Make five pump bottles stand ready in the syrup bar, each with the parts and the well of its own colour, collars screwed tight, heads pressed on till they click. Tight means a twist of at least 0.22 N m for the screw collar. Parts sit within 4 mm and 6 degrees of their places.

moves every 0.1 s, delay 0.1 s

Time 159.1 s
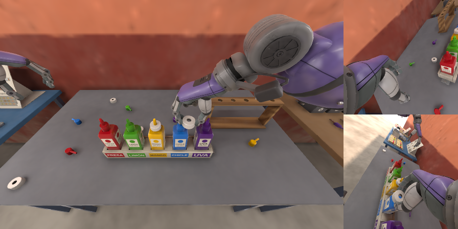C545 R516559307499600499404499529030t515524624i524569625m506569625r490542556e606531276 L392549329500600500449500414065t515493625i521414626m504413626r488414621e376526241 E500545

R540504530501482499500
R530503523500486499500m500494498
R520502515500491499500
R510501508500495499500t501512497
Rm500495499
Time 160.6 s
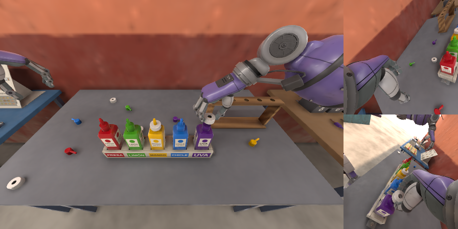C545 R531567314500600500400500500031t515523624i524569625m506569625r490543556e610536271 L392548329500600500449500414065t515493625i521414626m504413626r488414621e376526240 E500545

R500510500t501514497i499492499m500494498
R500506500t502516496m500493498
R500502500t502517496i499490498m500492498
Rt502516497i498491498
Rt501514497m500493498
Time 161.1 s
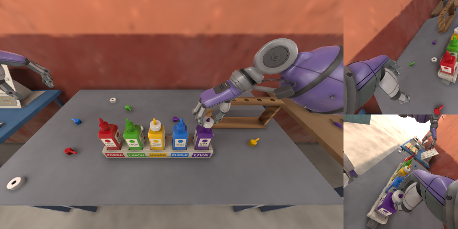C545 R531571314500600500400500500030t515524624i524569626m506569625r490543556e610537271 L392548329500600500449500414065t515493625i521414626m504413626r488414621e376526241 E500545

R500501500500501500500t501513497i499493498m500494498
R500504501500506500500t501511498m500495499
R500506501500511500500t501510498i499494499
R500505500500514500500m500496499
R500502500500517501500t500510498i499495499
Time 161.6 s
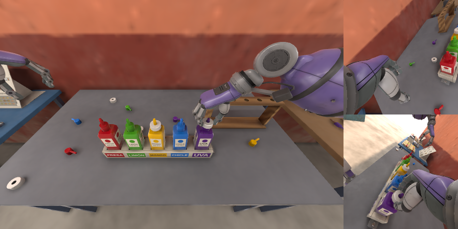C545 R531572315500600500400500508031t516523624i524569625m506568626r490543556e611537269 L392548329500600500449500414065t515493625i521414626m504413626r488414621e376526240 E500545

R500501500500529500500t500509499
R500502501500543500500t500508499m500497499
R501502501500550500500i499496499
R501502501500553500500t501508498
R500502501500554500500r500499501
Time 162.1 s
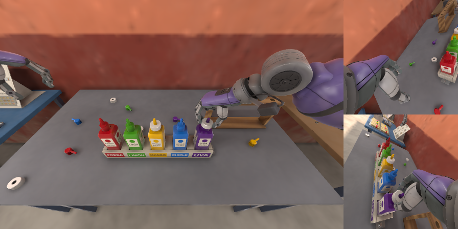C545 R531572315500600500422500562031t515522625i524569625m506568625r490543556e615536264 L392548329500600500449500414065t515493625i521414626m504413626r488414621e376526241 E500545

R500502501500556500500
R501501501501557500500t502511498i499495499m500496499
R501501501501558500500t502515497i499493498m500494498e462501542
R500501501500551499500t501507499i500497499m500497499e462491539
R500501501500540499500t500499500i500501500m500501500e467483530
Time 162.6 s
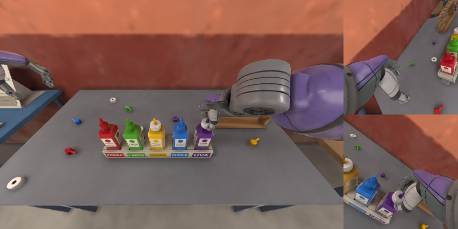C545 R532573315499600500518500598030t515522624i524568625m506568625r490542557e600536282 L392548329500600500449500414065t515493625i521414626m504413626r488414621e376526241 E500545

R501501500500519498500i500502500e483478515
R501500500500495498500t501498500i500502500m500502500e504476498
R501500500500473499500t501498500i500503500m500503500e525481480
R500500499500458500500t500497500i500504500m500504500
R501500499499450500500t500497500i500504500m500504500
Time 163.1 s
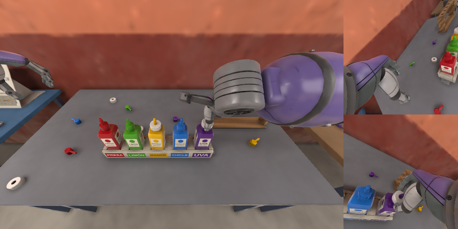C545 R532573315500600500527500596036t515519624i524570625m506570625r490542557e600527282 L392548329500600500449500414065t515493625i521414626m504413626r488414621e376526241 E500545

R501500500500448500500i500504500m500504500r500500501
R500500500500448501500t500501500r500499505
R500499500500450501500t500501500r500498506
R500499501500449501500r500498506
R501500501500450501500r500499504
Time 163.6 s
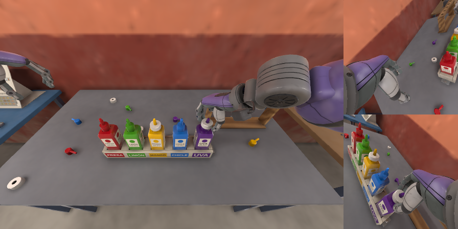C545 R532573314501600499441501580043t515518624i524576625m506576625r490541561e615529265 L392548329500600500449500414065t515493625i521414626m504413626r488414621e376526241 E500545

R500500501500449501500r500500503e497501506
R500499501500449501500
R499499501500448501500
R499500500499447501500
R499500500499447500500e471505533
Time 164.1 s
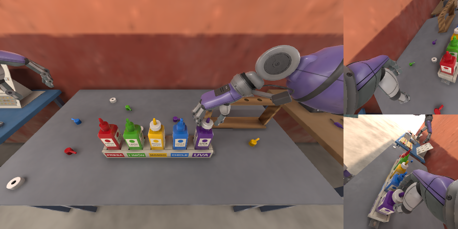C545 R532572315500600501400500494043t515518624i524576625m506576625r490540566e609531273 L392548329500600500449500414065t515493625i521414626m504413626r488414621e376526241 E500545

R500500500500447500500
R500500500500447500500e464499533
R500501500500448499500
R500499500500452499500t500505500i500496500m500495500
R499500500500462498500e472495519
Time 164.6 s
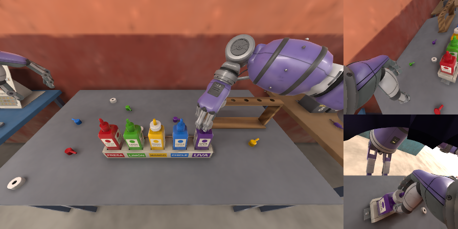C545 R532573315499600500445500416043t515518624i524576625m506576625r490540566e592532288 L392549329500600500449500414065t515493625i521414626m504413626r488414621e376526240 E500545

R500500500500479498500i500496500m500495500e485489510
R500500500500502499500t500504500i500496500m500496500
R501500500500523499500i500499500m500499500e516496490
R501501500500540500500t501511498i499496499m500495498r500500498
R501500500500550500500t503518495i498492498m500492497r500500497
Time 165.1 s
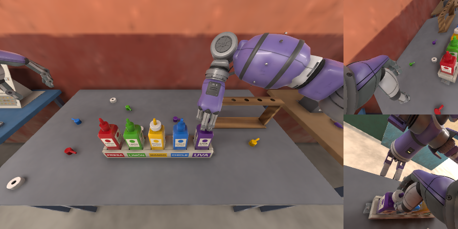C545 R532572315500600500450500414033t514523624i524571625m506571625r490540566e594529287 L392548329500600500449500414065t515493625i521414626m504413626r488414621e376526241 E500545

R501500500500553500500t503520494i498490498m500489496
R500499500500552500500t503523493i498487497m500487496r500500497
R500499500500553501500r500500497
R500499500500552501500t502521494e528493466
R500500500501552500500t502520494i499489497m500489496r500501497
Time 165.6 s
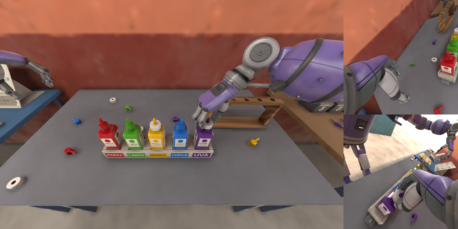C545 R532573314500600500401500489029t515525624i524570625m506570625r490540561e611529270 L392548329500600500449500414065t515493625i521414626m504413626r488414621e376526240 E500545

R500500500501552500500t502518495i499490498m500490497
R500500500501550501500t502516495i499492498m500491497r500501497
R500499500501548501500t501514497i499493499m500492498
R500500500500547501500m500493498r500501498e498492502
R500500501500547501500
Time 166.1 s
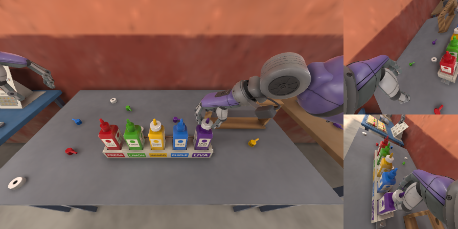C545 R532574315501600500429500571030t515525624i524570625m506569625r490542557e615526264 L392549329500600500449500414065t515493625i521414626m504413626r488414621e376526241 E500545

R500500501500549500500r500501499e484492523
R499500501500551500500t502513497i498494499
R499500501500553500500t502512497m500494498
R500500501500550500500t501509498i499496499m500495499e462494539
R500500500500542499500t500503500i500498500m500498500
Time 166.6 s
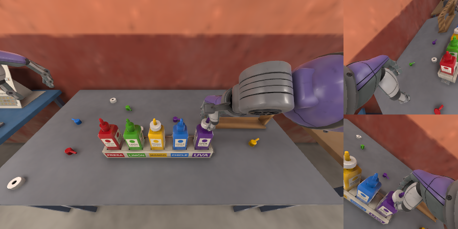C545 R532573315499600500512500599031t515524624i524570625m506569625r490543556e602522280 L392549329500600500449500414065t515493625i521414626m504413626r488414621e376526241 E500545

R500500500500531499500t499500500i501500500m500501500e471492523
R500500500500518499500t500499500i500501500m500501500
Rt501499500i500503500m500502500
Rt501499500i500503500m500503500
Rt501496500i500505500m500505500r500499502
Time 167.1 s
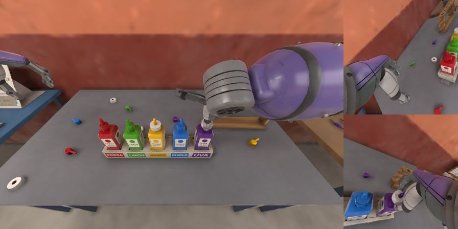C545 R532573315500600501548500588035t514521625i524572625m506571626r490543556e595520286 L392548329500600500449500414065t515493625i521414626m504413626r488414621e376526241 E500545

Rt501496500i500503500r500499505
R499500500500494500500t502497500i499502500r500499505
R499500500500484500500t501499500r500499506
R500500499499471500500r500499505
R501501499499459500500t500501500r500499504e536501468
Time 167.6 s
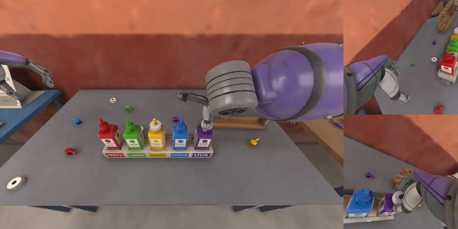C545 R532573315500600500539500592043t515517625i524576625m506576626r490541562e597520284 L392549329500600500449500414065t515493625i521414626m504413626r488414621e376526240 E500545

R501501500500452501500
R500500500500448501500
R500500500500449501500
R501499500500451501500
R501499500500453501500e511502484
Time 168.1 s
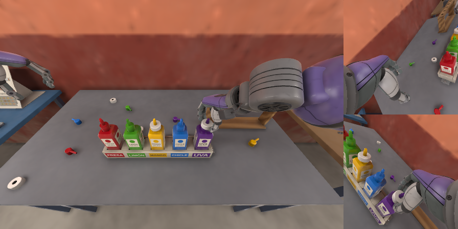C545 R531574315501600499457501590043t515518625i524576625m506576626r490540566e613523267 L392549329500600500449500414065t515493625i521414626m504413626r488414621e376526241 E500545

R500499501500454501500
R500499501500454501500
R500500501500453501500
R500500501500451501500e487506520
R499500500500450501500
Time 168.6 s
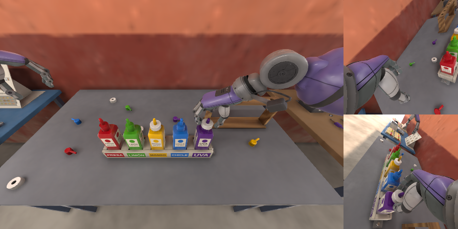C545 R532573315501600500402501520043t515518625i524576625m506576626r490540566e613526268 L392548329500600500449500414065t515493625i521414626m504413626r488414621e376526241 E500545

R499500500500448500500
R500500500500448500500e469503534
R500500500500447499500
R500500500500448499500
R500501500500448499500t500503500i500498500m500497500e463499529
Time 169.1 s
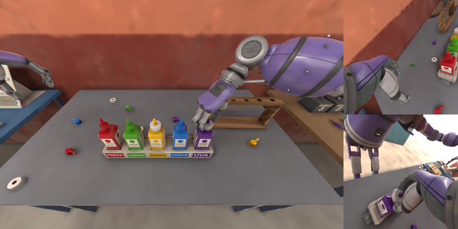C545 R532573315499600500425500434043t515518625i524576625m506576626r490540566e597529284 L392549329500600500449500414065t515493625i521414626m504413626r488414621e376526240 E500545

R500501500500457499500t500505500i500495500m500494500
R500500500500470498500t500505500i500495500
R500500500500492498500t500505500i500495500m500496500
R501500501500513499500t500505499i500497499m500498499
R501500500501533500500t501514496i499493498m500494497r500500498e523499485
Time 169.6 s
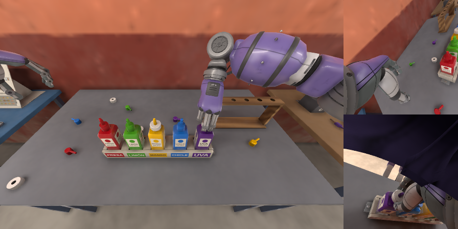C545 R531573314500600500468500405033t515523625i524572626m506570626r490540566e589527290 L392548329500600500449500414065t515493625i521414626m504413626r488414621e376526241 E500545

R501501500501545500500t503521494i499490497m500490496r500500497
R501500500500551500500t503519495e537497471
R501500500500552500500t503520495i498488498m499489497r500500497
R501500500500552500500r500500497
R500500500500554501500i498489498e530493465
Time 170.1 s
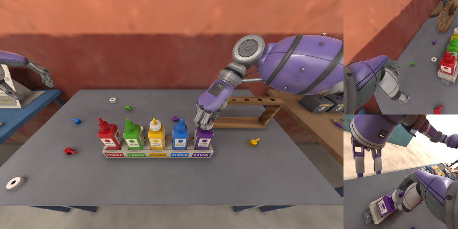C545 R532572314501600500408501461030t515525624i524570625m506569625r490540562e607526275 L392548328500600500449500414065t515493625i521414626m504413626r488414621e376526241 E500545

R500500500500553501500t503518495i499490497m500492497r500501497
R500500500501552500500t502514496i499492498m501494498
R500500500501548500500t502512497i499493498m501495498r500501497
R500500500501546501500i499493499r500501498
R500500500500545501500t502514497r500501498
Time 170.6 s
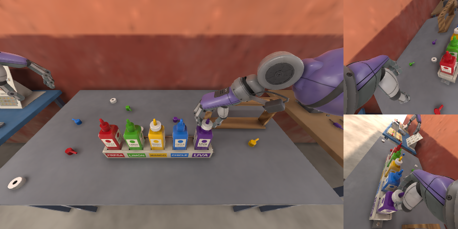C545 R532574315501600500409501542030t515524624i524570625m506569625r490541558e615524265 L392549329500600500449500414065t515493625i521414626m504413626r488414621e376526241 E500545

R500500500500547501500t502516496i499492498m499494498r500501499
R499500501500548500500r500501499
R499500501500550500500t502515496
R499500501500552500500
R499500501501553500500t503516496m500493498e464494541
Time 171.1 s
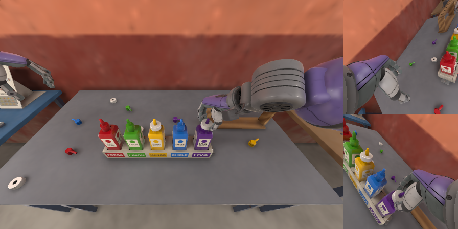C545 R532574315500600499480501598030t515524624i524570625m506569625r490543556e609523273 L392549329500600500449500414065t515493625i521414626m504413626r488414621e376526241 E500545

R500500501501548499500t502510498i499495499m500496499
R500500501500540499500t501502500i500499500m500499500e464493531
R500500501500524499500t500499500i500501500m500501500e476490518
R500500500500500499500t500499500i500502500m500502500
R500500500499478499500t501499500i500503500m500503500
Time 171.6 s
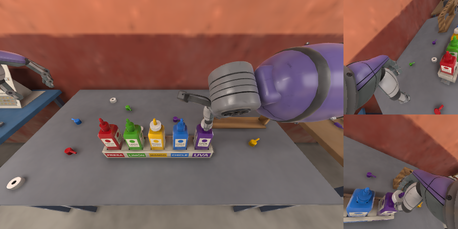C545 R532573315500600501542499591033t513522624i524571625m506569625r490543556e597519284 L392548329500600500449500414065t515493625i521414626m504413626r488414621e376526241 E500545

R500501500499461500500t501498500i500503500m500503500e532501471
R501501500499452500500t501497500m500503500
R501500499500448500500
R501500500500449500500i500501500
R501500501500449501500m500502500r500499503
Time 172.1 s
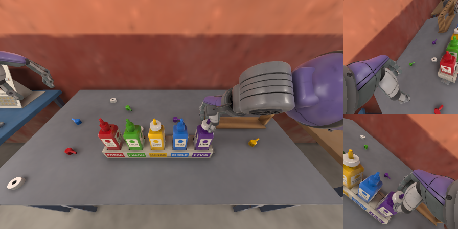C545 R532574314501600499479501598040t515518624i524574625m506573625r490543556e610521271 L392549329500600500449500414065t515493625i521414626m504413626r488414621e376526241 E500545

R500500500500452501500i500501500r500498506e511502483
R500500500500453501500i500501500r500497506
R500499501500454501500r500499506
R500500501499454501500r500499504
R500500501499452501500r500500503
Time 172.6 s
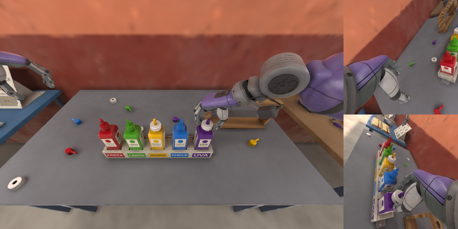C545 R532574315501600500412501547042t515518624i524575625m506575625r490540562e615523264 L392549329500600500449500414065t515493625i521414626m504413626r488414621e376526241 E500545

R500500501500450501500r500500502
R499500500500448501500e476506531
R499500500500447500500
R500500500500447499500e466501534
R500500500500448499500
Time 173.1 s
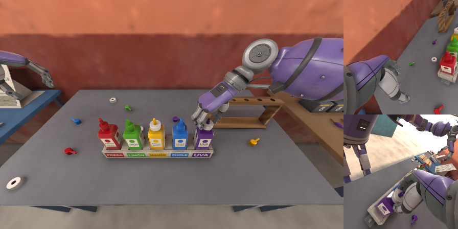C545 R532573314500600500408500460042t515518624i524575625m506575625r490540566e605526277 L392548328500600500449500414065t515493625i521414626m504413626r488414621e376526241 E500545

R500500500500448499500t500501500m501499500e462495530
R500502500500455499500t500505500i500496500m501495500
R500500501500465499500e474494517
R500500500500480499500t500505500i500496500m500495500
R500500500500492499500t500504500i500501500
